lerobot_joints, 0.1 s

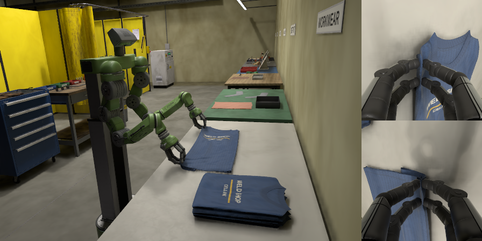R joints 22 -28 51 101 153 114 -55, 488 -308 843, 53 -1 -85, -85 1 -53, 0, tips 18 -8 147, 18 7 146, -18 8 147, -18 -7 148. L joints 19 -27 50 100 152 115 -54, 495 290 844, 52 -1 -85, 85 -1 53, 0, tips 18 6 146, 18 -10 146, -18 -10 146, -18 6 147. Torso joints 621. Base. Camera 874 -1580 1448, -27 92 -28, 96 27 -5
{"right_j1.pos": 21.7, "right_j2.pos": -27.6, "right_j3.pos": 50.6, "right_j4.pos": 100.7, "right_j5.pos": 153.3, "right_j6.pos": 114.2, "right_j7.pos": -54.9, "right_grip.pos": 0, "right_thumb_x.pos": 17.8, "right_thumb_y.pos": -8.2, "right_thumb_z.pos": 147.0, "right_index_x.pos": 18.4, "right_index_y.pos": 7.2, "right_index_z.pos": 145.6, "right_middle_x.pos": -18.4, "right_middle_y.pos": 8.3, "right_middle_z.pos": 147.1, "right_ring_x.pos": -18.4, "right_ring_y.pos": -7.3, "right_ring_z.pos": 147.5, "left_j1.pos": 18.8, "left_j2.pos": -26.8, "left_j3.pos": 50.4, "left_j4.pos": 100.3, "left_j5.pos": 152.3, "left_j6.pos": 114.9, "left_j7.pos": -54.3, "left_grip.pos": 0, "left_thumb_x.pos": 18.0, "left_thumb_y.pos": 6.4, "left_thumb_z.pos": 146.0, "left_index_x.pos": 18.4, "left_index_y.pos": -9.6, "left_index_z.pos": 146.0, "left_middle_x.pos": -18.4, "left_middle_y.pos": -9.9, "left_middle_z.pos": 146.3, "left_ring_x.pos": -18.4, "left_ring_y.pos": 5.9, "left_ring_z.pos": 146.6, "t1.pos": 620.9, "forward.pos": 0.0, "left.pos": 0.0, "turn_left.pos": 0.0}

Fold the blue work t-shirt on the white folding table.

{"right_j1.pos": 21.8, "right_j2.pos": -28.5, "right_j3.pos": 50.9, "right_j4.pos": 100.7, "right_j5.pos": 152.2, "right_j6.pos": 115.3, "right_j7.pos": -55.8, "right_grip.pos": 0, "right_thumb_x.pos": 18.5, "right_thumb_y.pos": 17.1, "right_thumb_z.pos": 131.9, "right_index_x.pos": 18.4, "right_index_y.pos": -26.7, "right_index_z.pos": 123.9, "right_middle_x.pos": -18.4, "right_middle_y.pos": -27.4, "right_middle_z.pos": 123.4, "right_ring_x.pos": -18.4, "right_ring_y.pos": 29.7, "right_ring_z.pos": 122.7, "left_j1.pos": 18.9, "left_j2.pos": -27.8, "left_j3.pos": 50.6, "left_j4.pos": 100.5, "left_j5.pos": 151.4, "left_j6.pos": 115.8, "left_j7.pos": -55.1, "left_grip.pos": 0, "left_thumb_x.pos": 18.1, "left_thumb_y.pos": -17.4, "left_thumb_z.pos": 131.6, "left_index_x.pos": 18.4, "left_index_y.pos": 24.5, "left_index_z.pos": 124.3, "left_middle_x.pos": -18.4, "left_middle_y.pos": 24.1, "left_middle_z.pos": 124.3, "left_ring_x.pos": -18.4, "left_ring_y.pos": -29.4, "left_ring_z.pos": 122.3, "t1.pos": 620.9, "forward.pos": 0.0, "left.pos": 0.0, "turn_left.pos": 0.0}
